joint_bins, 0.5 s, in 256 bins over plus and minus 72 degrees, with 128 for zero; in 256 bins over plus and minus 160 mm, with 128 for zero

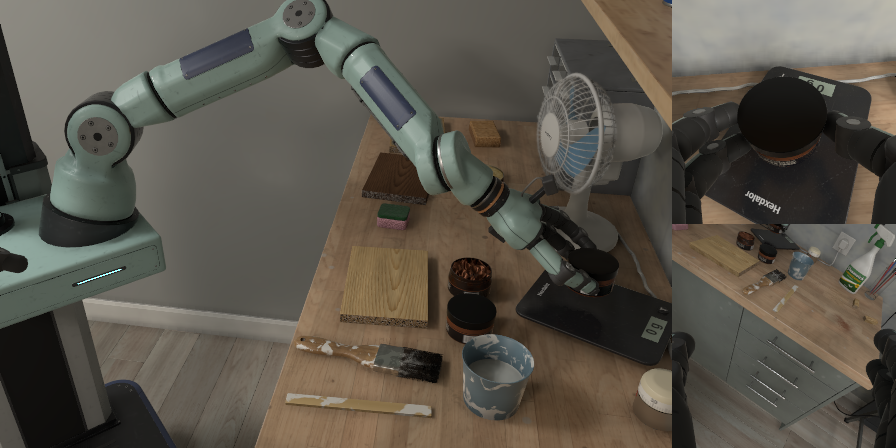R joints -3 2 1 141 75 38 -75, 474 -34 234, 42 78 -46, 90 -31 30, 152, tips 0 -92 177, 15 90 178, -15 90 178. L joints 60 45 46 83 72 -47 10, 727 739 90, 58 57 -58, 70 -71 0, 65, tips 0 44 176, 15 -46 178, -15 -41 178. Torso joints 524. Camera 1181 -50 670, -70 49 -52, 57 82 0

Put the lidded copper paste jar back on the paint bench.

128 128 128 128 128 128 128 255 128 128 128 128 128 128 128 128 128 145 111 132 161 117 122 158 84 128 128 128 128 128 128 128 128 128 128
